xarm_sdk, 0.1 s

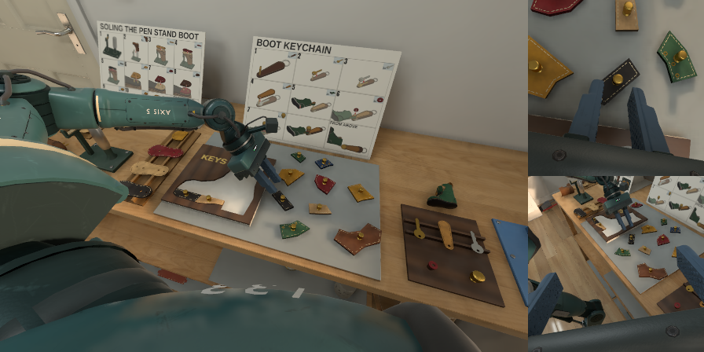R 300 -248 373, 20 91 -36, 98 -20 3, 110. L 431 225 68, 14 -58 -80, -97 -22 0, 25. Base. Head 32 47. Camera 97 42 504, 58 36 -73, 53 -85 0
right.set_servo_cartesian([300.2, -248.0, 372.6, 175.5, -68.8, 82.6])
right.set_gripper_position(850)
left.set_servo_cartesian([430.7, 225.4, 67.7, -179.7, -36.7, -77.2])
left.set_gripper_position(194)
base.move(0.0, 0.0, 0.0)
head.move(32.1, 47.2)

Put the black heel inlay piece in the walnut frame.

right.set_servo_cartesian([300.3, -248.1, 372.5, 175.5, -68.8, 82.6])
left.set_servo_cartesian([430.9, 222.2, 63.2, -179.7, -36.7, -77.2])
